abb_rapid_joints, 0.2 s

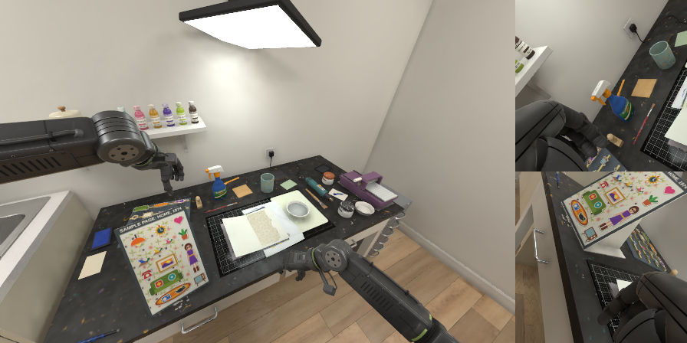R joints 19 39 -38 107 67 -60 -37, 433 -104 108, 3 10 -100, 31 94 10, 29, tips 12 11 105, 12 68 106, 5 36 62, -8 34 56, -18 33 50. L joints 135 57 -123 116 82 -65 59, 517 233 432, 0 0 -100, -100 0 0, 49, tips 13 -9 105, 18 -71 106, 3 -70 105, -10 -71 102, -23 -73 92. Torso joints 795. Base. Head 0 33. Camera 142 2 724, 83 1 -55, 1 -100 0
T_ROB_R: MoveAbsJ [18.7,39.0,-37.9,106.8,66.6,-60.2,-37.1], vmax, fine, tool0;
T_ROB_R: g_MoveTo 28.7;
T_ROB_R: Set_thumb [12.3,10.8,104.6];
T_ROB_R: Set_index [12.4,67.8,105.6];
T_ROB_R: Set_middle [5.3,36.5,62.3];
T_ROB_R: Set_ring [-8.5,33.8,55.6];
T_ROB_R: Set_little [-18.1,32.8,50.3];
T_ROB_L: MoveAbsJ [135.3,56.7,-123.2,115.5,82.5,-64.5,59.2], vmax, fine, tool0;
T_ROB_L: g_MoveTo 49.5;
T_ROB_L: Set_thumb [13.0,-8.6,104.7];
T_ROB_L: Set_index [17.6,-70.8,105.6];
T_ROB_L: Set_middle [3.5,-70.5,105.3];
T_ROB_L: Set_ring [-10.4,-71.3,102.2];
T_ROB_L: Set_little [-23.1,-73.0,92.0];
Set_torso [794.6];
Set_base [0.0,0.0,0.0];
Set_head [0.4,33.5];

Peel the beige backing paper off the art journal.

T_ROB_R: MoveAbsJ [18.6,39.1,-37.8,106.9,66.6,-60.2,-37.1], vmax, fine, tool0;
T_ROB_R: g_MoveTo 28.4;
T_ROB_R: Set_thumb [12.2,11.1,105.0];
T_ROB_R: Set_index [12.4,68.0,105.6];
T_ROB_R: Set_middle [5.3,36.5,62.4];
T_ROB_R: Set_little [-17.2,32.5,50.2];
T_ROB_L: MoveAbsJ [135.4,56.7,-123.2,115.7,82.5,-64.6,59.3], vmax, fine, tool0;
T_ROB_L: g_MoveTo 49.9;
T_ROB_L: Set_thumb [12.9,-7.7,104.6];
T_ROB_L: Set_index [17.6,-70.9,105.6];
T_ROB_L: Set_middle [3.4,-70.3,105.3];
T_ROB_L: Set_ring [-10.4,-71.2,102.2];
T_ROB_L: Set_little [-23.3,-72.8,92.1];
Set_base [52.0,22.9,-2.9];
